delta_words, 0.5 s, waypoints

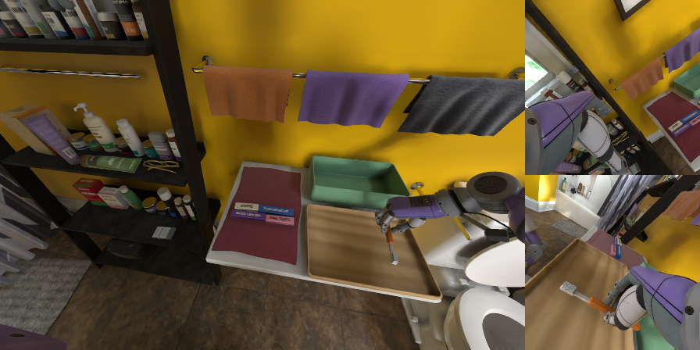R 368 469 255, -3 100 1, -93 -3 36, 10, tips 14 33 124, 24 56 126, 6 58 125, -10 42 56. L -270 -5 262, 0 100 0, -16 0 -99, 96, tips 15 12 123, 21 -106 124, 4 -106 125, -13 -107 122. Base. Head 9 45. Camera 533, 0 70 71, 100 0 0

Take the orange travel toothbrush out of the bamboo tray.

R left 138 up 19 away 24 tipaway 3 cw 31 tipleft 4 close 10t503513496i499493497m500496498r500501499 L right 0 B500500500 E501500
